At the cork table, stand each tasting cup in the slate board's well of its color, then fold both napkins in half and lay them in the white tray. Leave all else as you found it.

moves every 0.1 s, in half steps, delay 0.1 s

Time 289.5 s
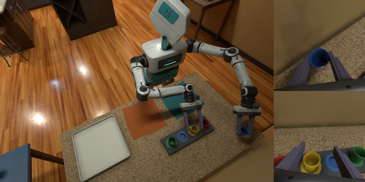C554 R574720326513552416401498484080e494679372 L645722318495571430400500507050e650672440

R397490477514474509500 L402476498500510500500
R397492479515474511500 L392490499500512500500
R397492481515474511500 L390498499500512500500e473476483
R397492483515474511500 L390500501500512500500
R393494489515474511500 L390500501500512502500
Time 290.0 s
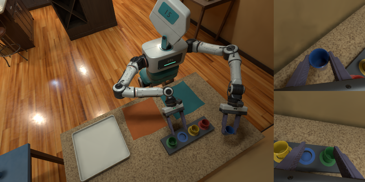C554 R546717321526564428409492460080e457675376 L617718318488571431401500517050e645664438

R394492495515474513500 L390500501500512502500
R394492505515472513500 L390500501500512500500
R392492513515472513500 L390500499498512500500
R393492521515472513500 L390500501498510502500
R395492531515472513500 L392500501500510500500
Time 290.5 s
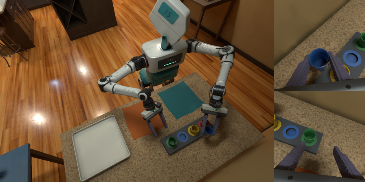C554 R517715322534576445423490437080e430677392 L587718318480571432404500528050e635660431

R398490539515472513500 L392502501500512500500e443490472
R400492546515472513500 L394510501500512500500e445498474
R402492554515472513500 L414532502500512500500e457514476
R405492560515474513500 L438552501500510502500
R407492562515474513500 L464552500498508502500
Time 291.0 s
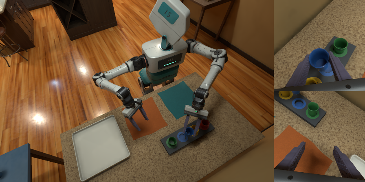C554 R489713334537586465443492418080e417681407 L561723318473571435407500538050e621660424

R407492562515474513500 L482542501498506500500
R407492562515474513500 L494524500500504500500
R412494558515476511500
R432496545512480509500
R453496530508488508500
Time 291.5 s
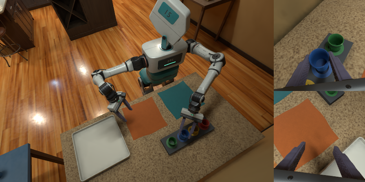C554 R465710351535592485464498407080e411685418 L557730318471571436409499541050e619665422

R477498515504494506500
hold
hold
hold
hold
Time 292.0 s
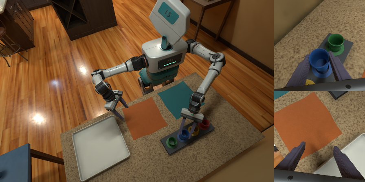C554 R461710353533594488468499405080e410685419 L557730318471571436409499541050e619665422

hold
L498514502
L496530504
L496536502
L498530500500500500517
L500518500
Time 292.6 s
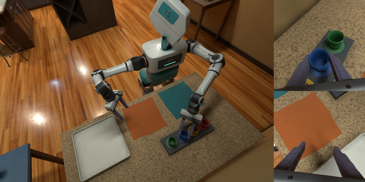C554 R461710353533594489468499405080e410685419 L556735319471571436409499541050e618667421

hold
hold
hold
hold
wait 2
R524506503500496502477 L500476500
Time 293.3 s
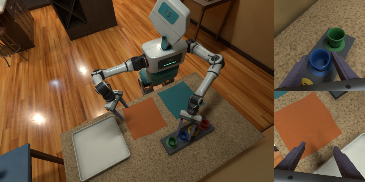C554 R461710353533594488468499405080e410685419 L556737319471571436409499541067e618668421

R552510506500490502500 L502448504500500500489
R578514509500484504500 L509430520502504498500
R595518512500480504500 L514432541506508496500
R603520513500478504500 L525458569510512492500
R603520515500478502500e530476455 L532488593511518487500
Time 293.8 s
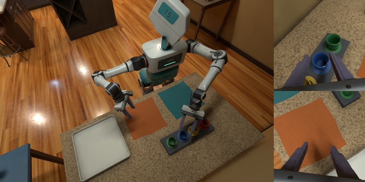C554 R476713355531595492479499402056e413683413 L558724323470572438410500543056e623661424

R603520521500478502500 L535502603513520487500
R599518530500478502500 L537506604514520489500
R596520538500476504500 L539508604514520489500
R592520544500476504500 L539508604513520487500e550486550
R590520552500476502500e544478456 L537508604515520487500e544486550
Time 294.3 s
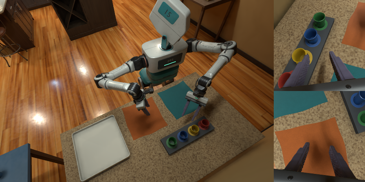C554 R504718362528596499500499400057e423677399 L568723350469581451419504558056e639654437

R585520558500476502500 L537508604515520487500e542490550
R581518563498476504500 L539508604515522487500e542494552
R579522567500476504500 L541508604513522487500
R579532563500476504500 L539508604513520487500
R577542557500476502500 L539510604515520487500
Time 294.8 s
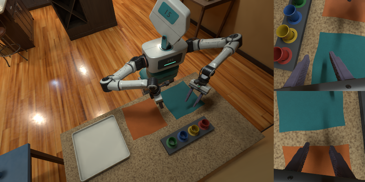C554 R527724378523597504523499403057e438671386 L578725378471590467432505573056e651652452

R572552547500476502500 L539520602515520487500
R564558537500478504500 L538534598515522487500
R547550526500484502500e557510475 L534550591515520487500
R529536515500488500500e533508487 L529558579515518487500
R512518505e516502495 L520550555512514489500
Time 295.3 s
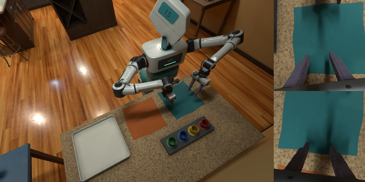C554 R545738390518598509543500409057e458672376 L589732405477596483448503585056e660655465

L513536533508510494500
L507520516
L502506506502502498500
R500500500
hold
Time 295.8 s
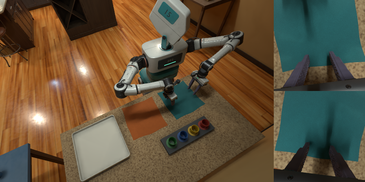C554 R547740391518598509545500411057e460672375 L592740414482598490455500589056e662657466

hold
hold
L500500498
hold
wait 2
R500510500 L500508500
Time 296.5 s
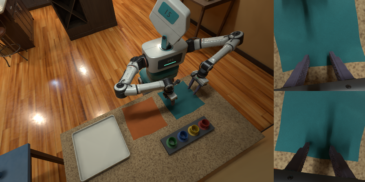C554 R547740391518598509545500411057e460673375 L592740413482598490455500589056e661657465

R502530500502500500500 L502524502
R502540502 L502530504
R502538500 L504522504
R500528502 L504508504500500502500
R500510500 L502500502
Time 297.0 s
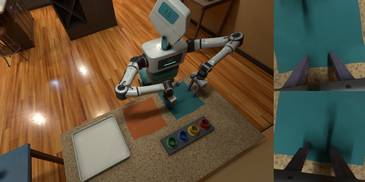C554 R547748391518598510545501411057e460676374 L592745414482598491455500589056e662659465

R500498500 L500500500
L498502498
R500500500 L498504500
R500502500 L500502500
hold
